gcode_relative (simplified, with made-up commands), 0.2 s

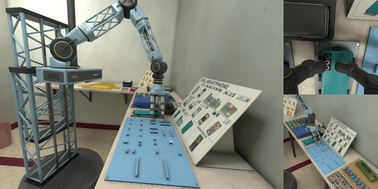R 626 139 25, 2 -4 -100, 23 -97 5, 16, tips 0 -21 158, 30 125 157, 0 18 160, -30 124 157. Camera 740 -684 314, -25 94 -22, 96 27 6

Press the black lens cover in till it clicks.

G91 G1 X2.7 Y-11.6 Z1.0 A-3.1 B-0.7 C-0.1 S15.5
